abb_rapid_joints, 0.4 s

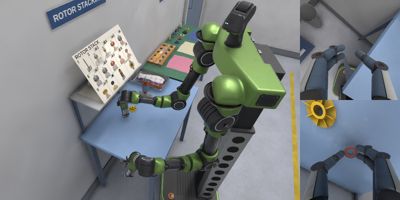R joints -9 11 93 -34 -85 -116, 568 -200 38, 1 4 -100, -54 84 3, 26, tips 0 -21 145, 12 22 146, -12 22 146. L joints 23 -13 125 50 -90 82, 464 262 107, 47 0 -88, 23 -97 12, 24, tips 0 21 146, 12 -20 147, -12 -20 146. Torso joints 638. Base. Camera 303 767 1153, 6 -71 -70, -99 -10 2
T_ROB_R: MoveAbsJ [-9.1,11.1,92.5,-34.1,-85.3,-116.0], vmax, fine, tool0;
T_ROB_R: g_MoveTo 26.3;
T_ROB_R: Set_thumb [0.0,-21.3,144.5];
T_ROB_R: Set_index [11.5,22.3,146.1];
T_ROB_R: Set_middle [-11.5,21.9,146.0];
T_ROB_L: MoveAbsJ [22.6,-13.3,124.8,50.0,-90.2,82.4], vmax, fine, tool0;
T_ROB_L: g_MoveTo 24.1;
T_ROB_L: Set_thumb [0.0,21.2,145.7];
T_ROB_L: Set_index [11.5,-20.2,146.9];
T_ROB_L: Set_middle [-11.5,-19.6,146.5];
Set_torso [638.3];
Set_base [0.0,0.0,0.0];

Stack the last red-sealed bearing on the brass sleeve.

T_ROB_R: MoveAbsJ [-7.3,2.5,106.0,-33.5,-88.3,-119.6], vmax, fine, tool0;
T_ROB_R: g_MoveTo 11.9;
T_ROB_R: Set_thumb [0.0,-12.7,142.1];
T_ROB_R: Set_index [11.5,15.2,144.1];
T_ROB_R: Set_middle [-11.5,15.7,144.2];
T_ROB_L: MoveAbsJ [22.6,-13.3,124.7,50.0,-90.2,82.4], vmax, fine, tool0;
T_ROB_L: Set_thumb [0.0,20.8,145.7];
T_ROB_L: Set_index [11.5,-20.3,146.8];
T_ROB_L: Set_middle [-11.5,-19.1,146.4];
Set_base [0.1,0.2,0.0];
